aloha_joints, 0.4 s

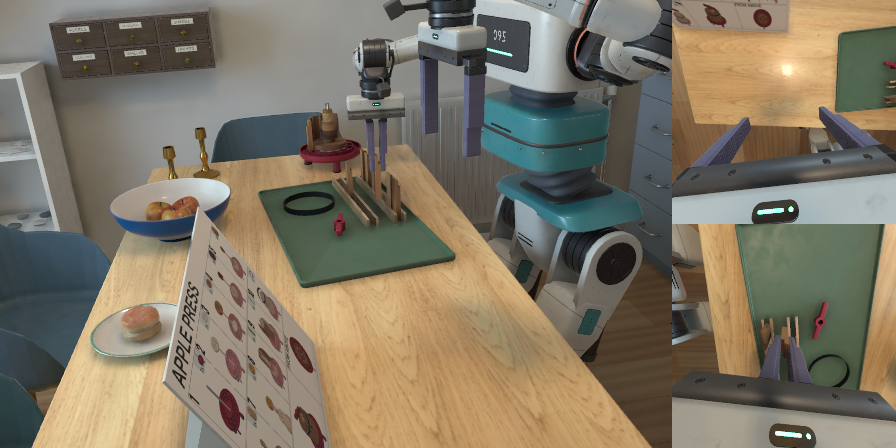R joints 67 47 -68 126 -101 102 1, 358 -175 151, 1 1 -100, 96 -27 1, 12. L joints 117 60 -90 101 108 -110 44, 420 320 356, 0 0 -100, 0 -100 0, 128. Torso joints 376. Base. Camera 863 1198 640, -25 -88 -40, -95 30 -6
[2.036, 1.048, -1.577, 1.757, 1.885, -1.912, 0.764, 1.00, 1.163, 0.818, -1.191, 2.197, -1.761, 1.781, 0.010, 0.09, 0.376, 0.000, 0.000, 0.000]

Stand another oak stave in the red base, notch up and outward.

[2.037, 1.049, -1.577, 1.757, 1.885, -1.912, 0.764, 1.00, 1.178, 1.143, -1.032, 2.184, -1.603, 1.801, 0.231, 0.00, 0.376, 0.000, 0.000, 0.000]
